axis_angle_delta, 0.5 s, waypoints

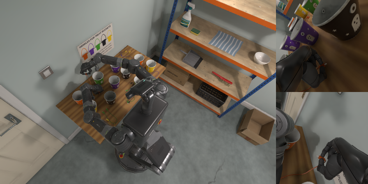R 688 -67 989, 12 14 -98, 64 75 18, 0, tips 18 36 107, 19 54 108, 6 45 63, -10 43 56, -22 42 51. L 555 -65 810, 16 -6 -98, 36 93 0, 0, tips 17 -36 106, 19 -55 108, 6 -44 64, -10 -41 58, -22 -41 52. Base. Camera -151 387 2143, 27 -45 -85, -80 -60 7

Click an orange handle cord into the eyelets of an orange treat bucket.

right position: 0.0 0.0 4.3; rotation: 0.39 -0.05 -0.92 2.9; gripper: 0.0; thumb: 0.1 1.2 -0.5; index: 0.3 -1.5 -1.2; middle: 0.0 0.0 0.0; ring: 0.0 -0.1 0.1; little: 0.0 0.0 0.0
left position: 0.1 0.0 10.4; thumb: 0.2 -1.3 -0.7; index: 0.3 1.4 -0.9; middle: 0.0 -0.1 -0.1; ring: -0.1 -0.1 -0.2; little: 0.0 0.0 -0.1
base: 0.0 0.0 0.0
